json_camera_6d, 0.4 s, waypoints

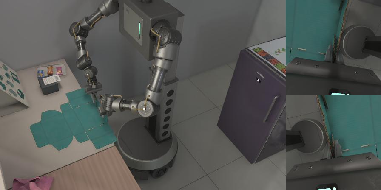R -327 41 2000, 8 91 40, -87 26 -42, 9. L -249 135 1905, -26 50 83, 86 -27 43, 8. Base. Camera 1457, 3 -73 -69
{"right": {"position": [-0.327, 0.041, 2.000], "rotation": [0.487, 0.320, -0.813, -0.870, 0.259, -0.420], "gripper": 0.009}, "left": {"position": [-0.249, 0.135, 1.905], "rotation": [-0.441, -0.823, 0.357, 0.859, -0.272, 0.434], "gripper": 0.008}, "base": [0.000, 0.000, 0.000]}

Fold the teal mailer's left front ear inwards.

{"right": {"position": [-0.317, 0.049, 1.991], "rotation": [0.480, 0.323, -0.815, -0.874, 0.254, -0.414], "gripper": 0.004}, "left": {"position": [-0.243, 0.145, 1.895], "rotation": [-0.412, -0.833, 0.369, 0.876, -0.251, 0.412], "gripper": 0.005}, "base": [0.000, 0.000, -0.001]}
